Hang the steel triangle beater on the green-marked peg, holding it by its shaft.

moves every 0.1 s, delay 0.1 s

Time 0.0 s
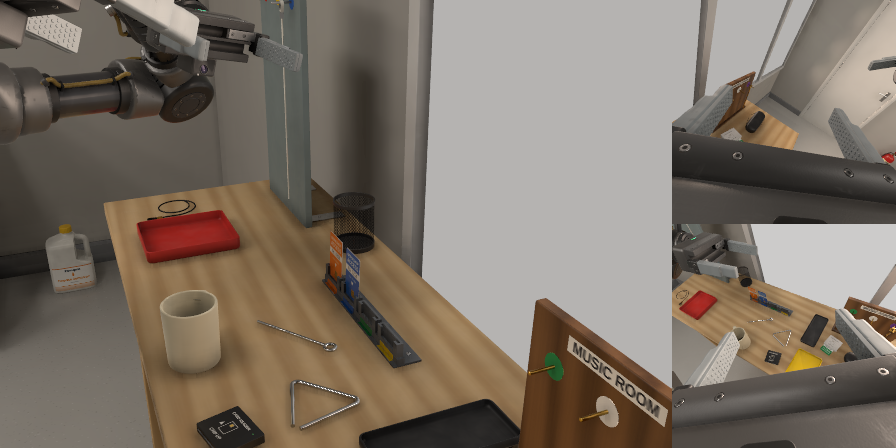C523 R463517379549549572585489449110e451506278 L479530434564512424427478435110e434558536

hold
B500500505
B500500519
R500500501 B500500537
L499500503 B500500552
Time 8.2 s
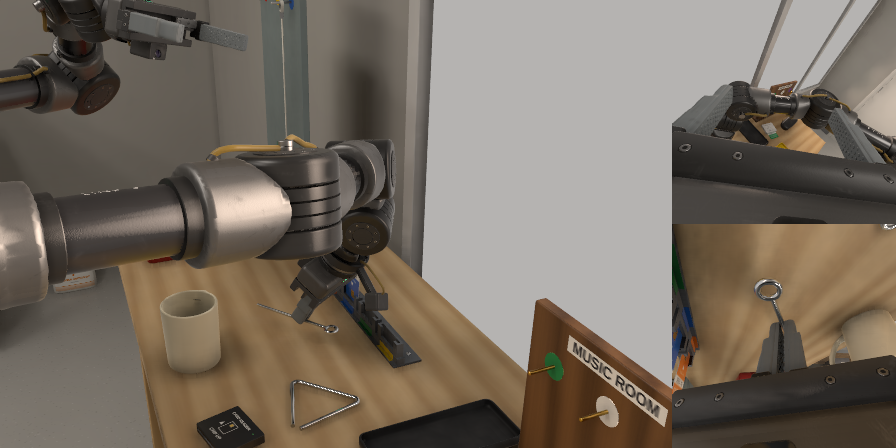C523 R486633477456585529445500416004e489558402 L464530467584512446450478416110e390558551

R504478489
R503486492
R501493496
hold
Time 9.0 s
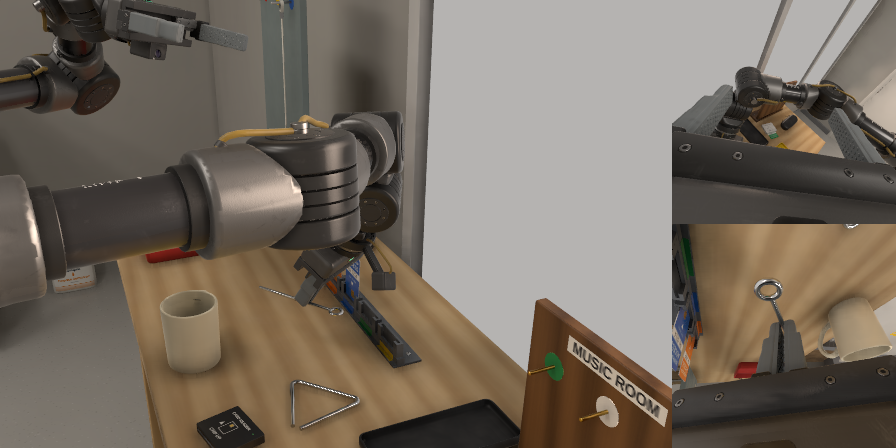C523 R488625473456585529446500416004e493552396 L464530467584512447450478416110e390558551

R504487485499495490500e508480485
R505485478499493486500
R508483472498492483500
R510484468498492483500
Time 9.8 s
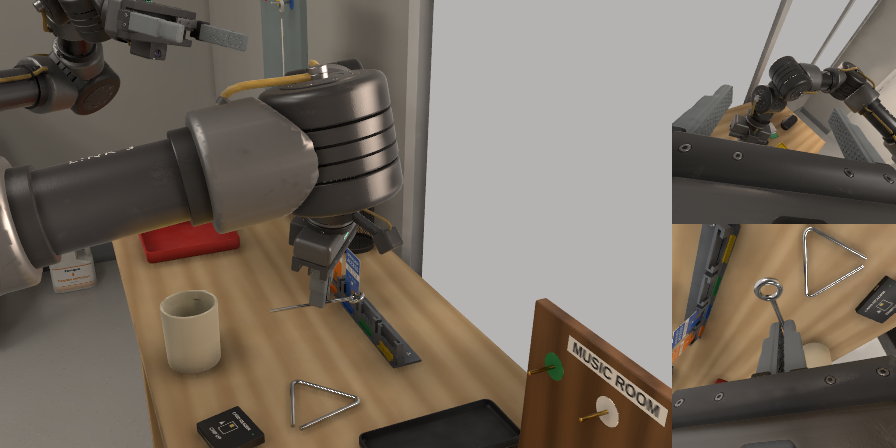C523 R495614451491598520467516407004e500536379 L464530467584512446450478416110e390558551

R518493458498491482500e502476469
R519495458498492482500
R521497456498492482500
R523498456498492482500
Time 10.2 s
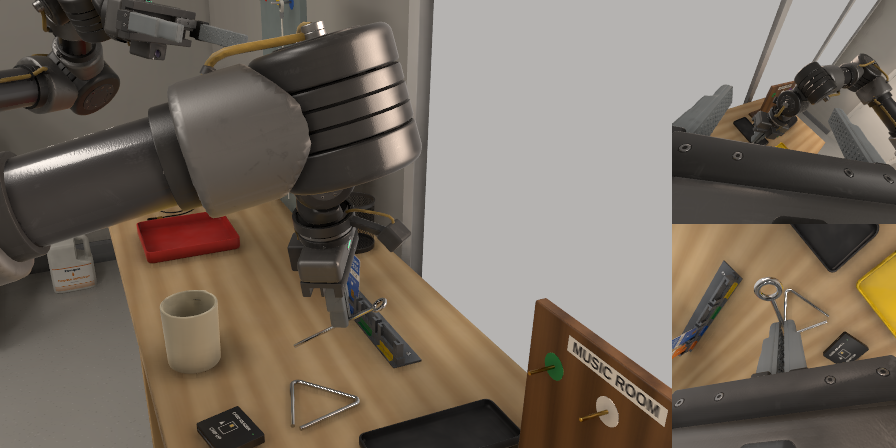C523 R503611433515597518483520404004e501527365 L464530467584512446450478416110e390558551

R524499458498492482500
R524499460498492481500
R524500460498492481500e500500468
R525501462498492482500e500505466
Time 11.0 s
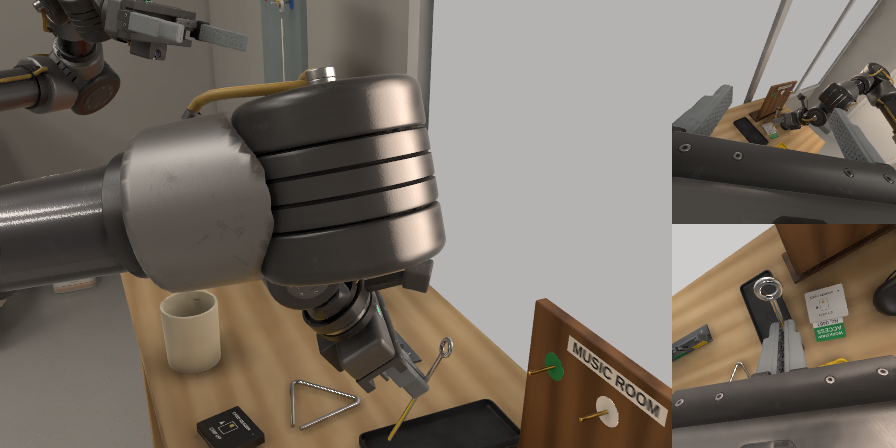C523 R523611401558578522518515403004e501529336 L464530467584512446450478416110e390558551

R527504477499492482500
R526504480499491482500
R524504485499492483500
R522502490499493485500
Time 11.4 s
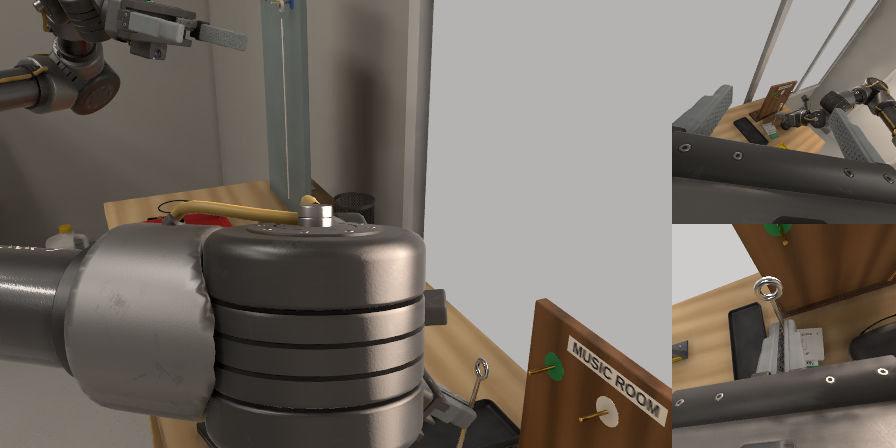C523 R534613392573562528532506405004e498541317 L464530467584512447450478416110e390558551

R520501494500496489500
R517500499501498494500
R510499502
hold
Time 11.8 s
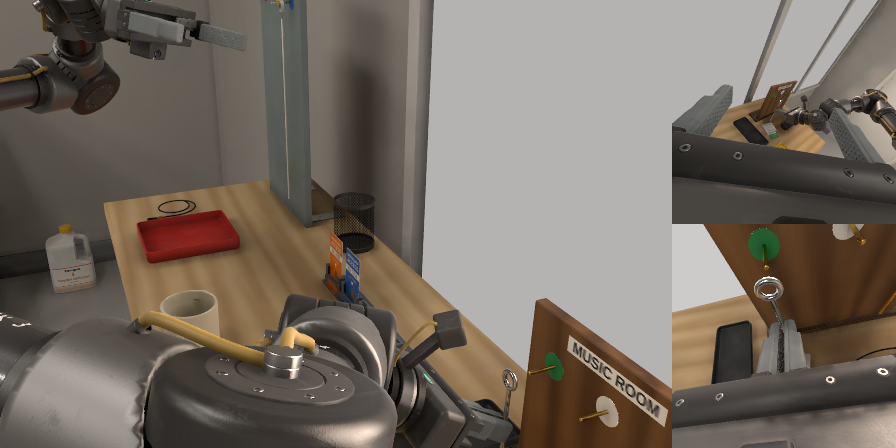C523 R542614389579553531536500407004e493551304 L464530467584512447450478416110e390558551

R500499501
hold
hold
R504500502499500500500
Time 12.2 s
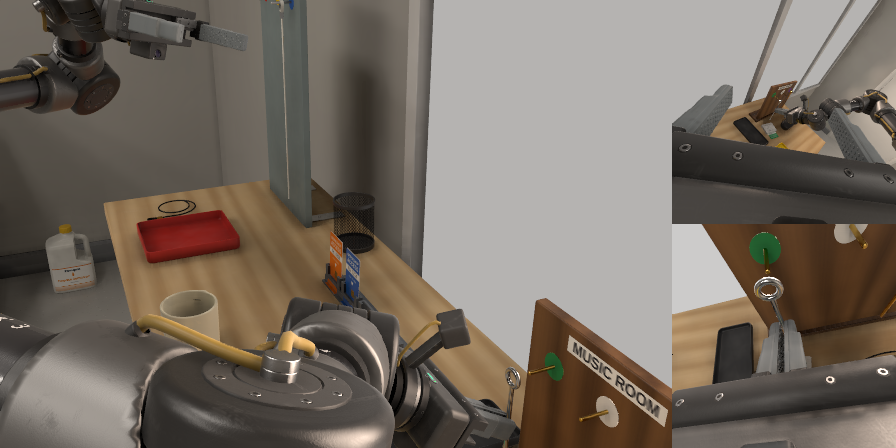C523 R542614389579552532537501407004e492551304 L464530467584512447450478416110e390558551

R509499503499501501500
R511499504
R511499504
R511500504
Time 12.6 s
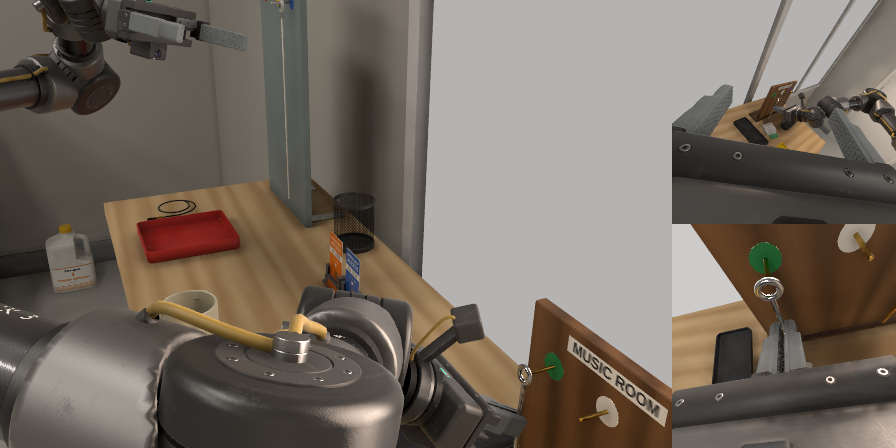C523 R546614391579553530536500407004e494550306 L464530467584512447450478416110e390558551

R510500504
R508501504
R506502504
R504502502
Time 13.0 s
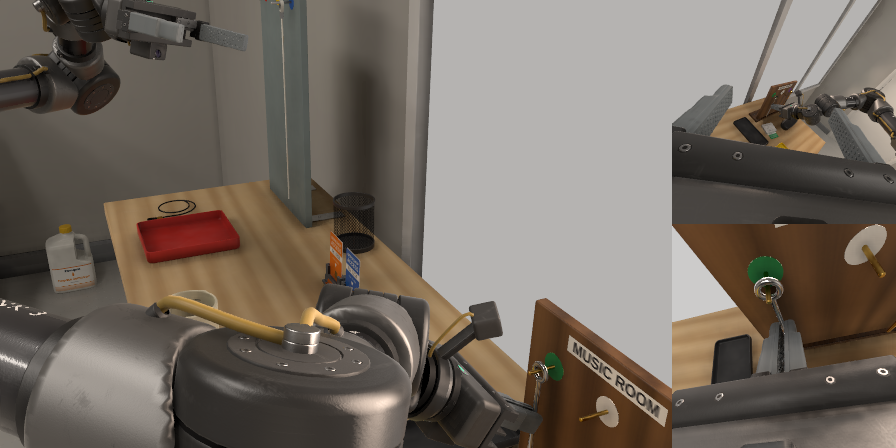C523 R550614392579553530536500407004e495551308 L464530467584512447450478416110e390558551

hold
hold
hold
hold
R499500500500500500526
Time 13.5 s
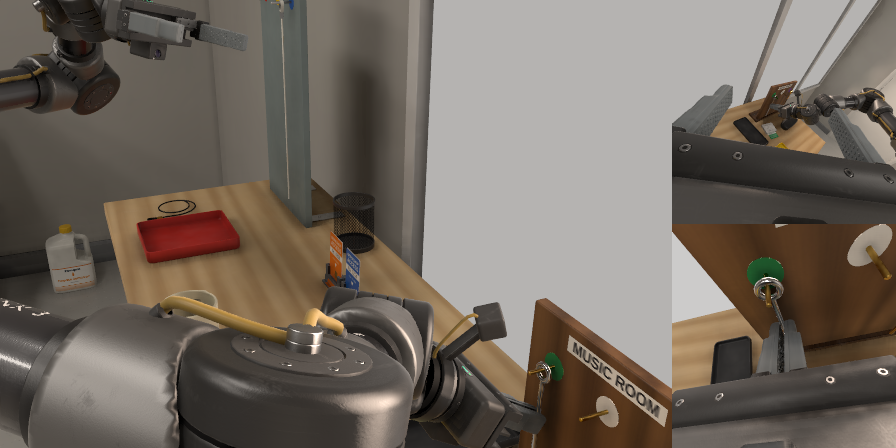C523 R551615392579553531536500407004e495551309 L464530467584512447450478416110e390558551

hold
hold
hold
hold
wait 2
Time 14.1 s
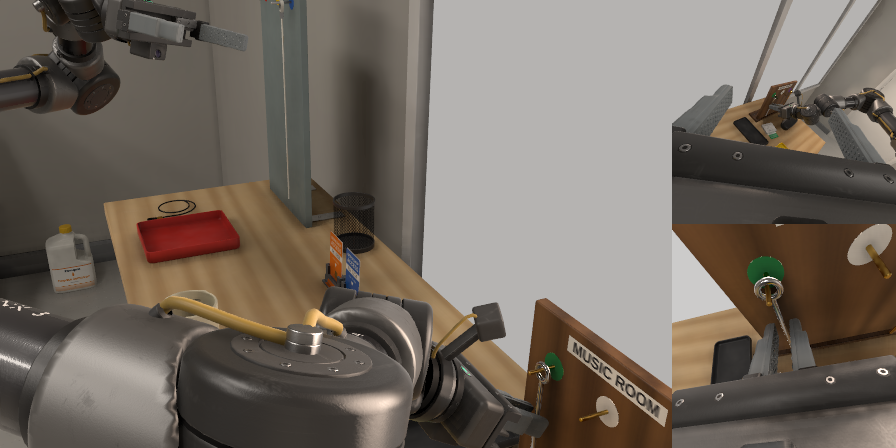C523 R550615392579553531536500407022e495551309 L464530467584512447450478416110e390558551

hold
R497499499
R492498497
R484494493
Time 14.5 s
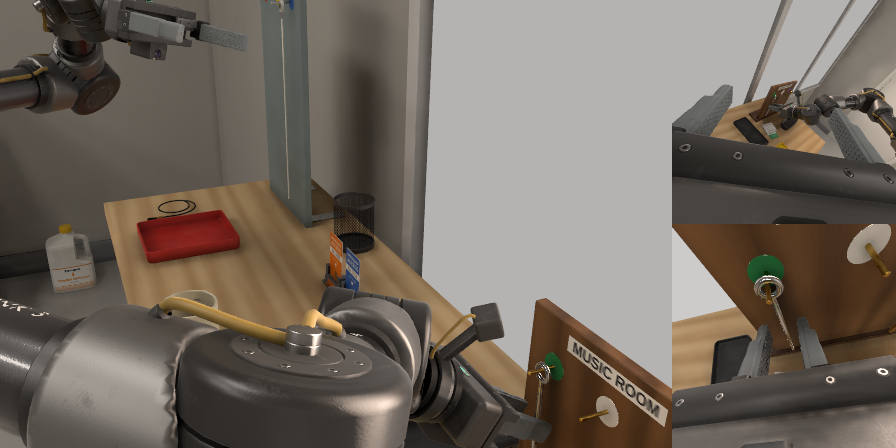C523 R550615392579553531536500407030e495551308 L464530467584512447450478416110e390558551

R477490490
R471485488500500500540
R468482487499500500540
R469480488499500500540
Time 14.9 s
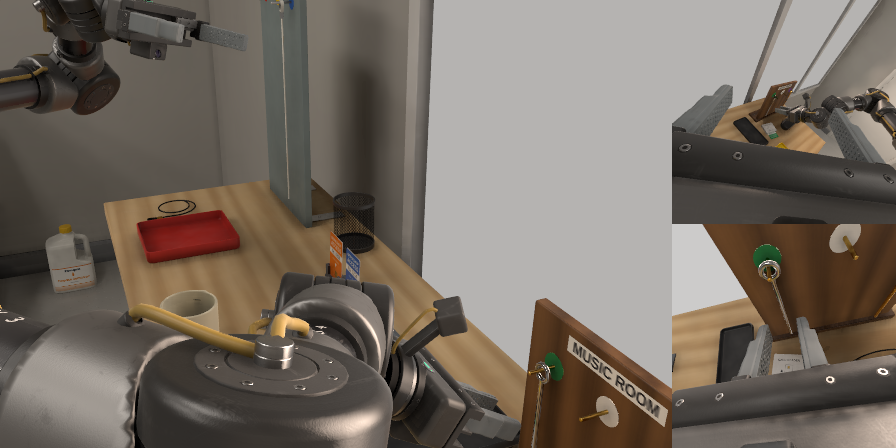C523 R539610388579553531536500407031e492549304 L464530467584512446450478416110e390558551

R474480489500501500540e502474507
R479483491500501500540e503474511
R486487493499500500540
R492493496499500500537
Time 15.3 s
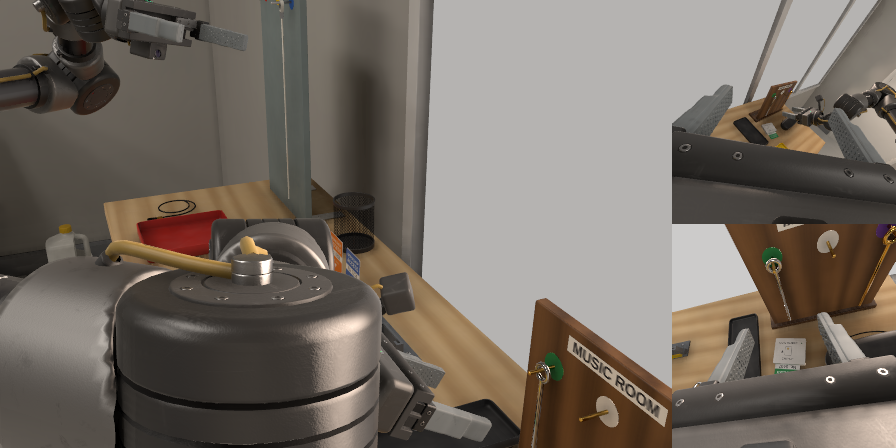C523 R529602384579553531536500407081e492541305 L464530467584512447450478416110e390558551

hold
hold
hold
hold
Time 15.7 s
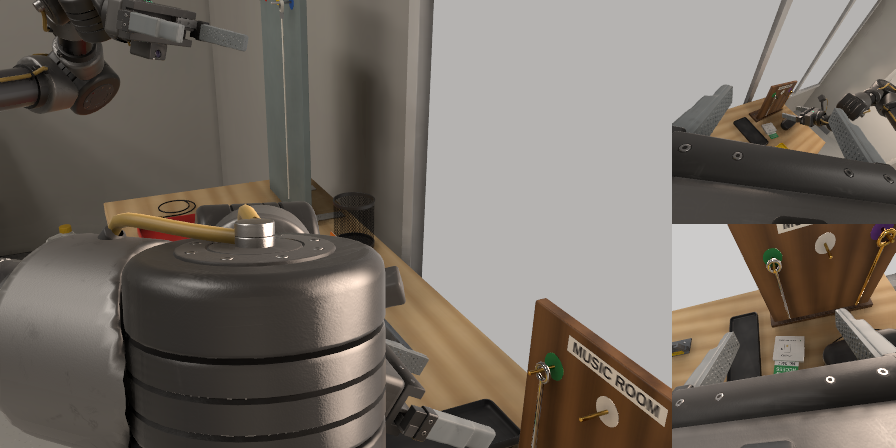C523 R527601383579553530536500407110e493538307 L464530467584512447450478416110e390558551

hold
hold
hold
hold
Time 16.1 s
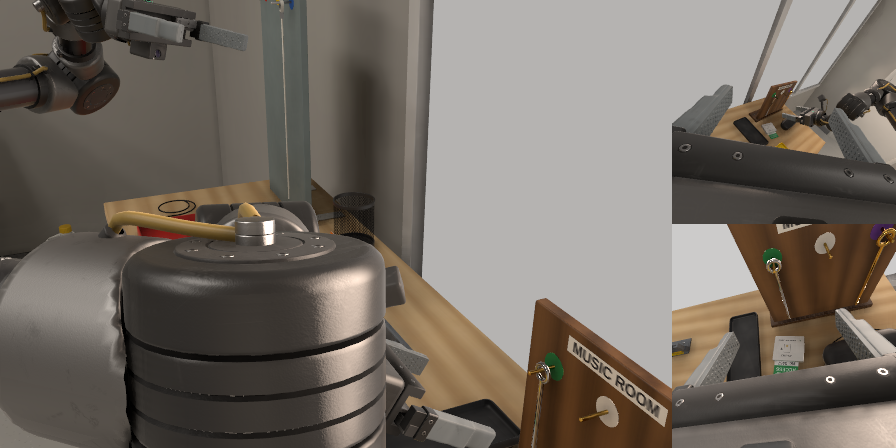C523 R527601383579553530536500407110e493538307 L464530467584512447450478416110e390558551

hold
hold
hold
hold
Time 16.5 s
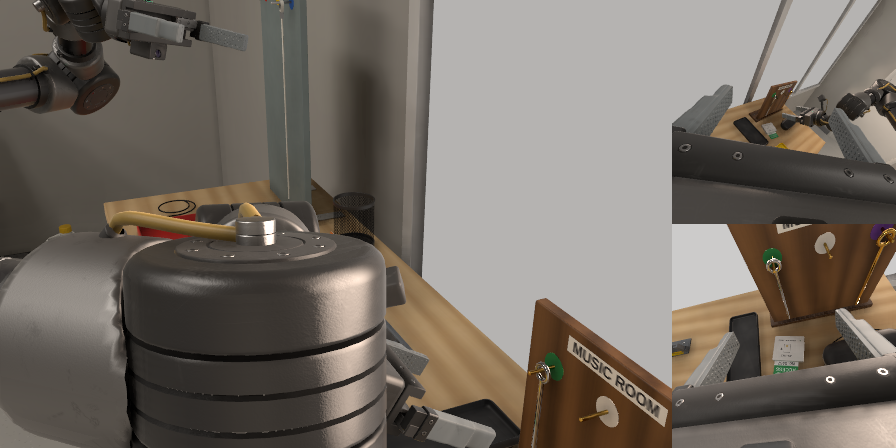C523 R527601383579553530536500407110e493538307 L464530467584512447450478416110e390558551

done
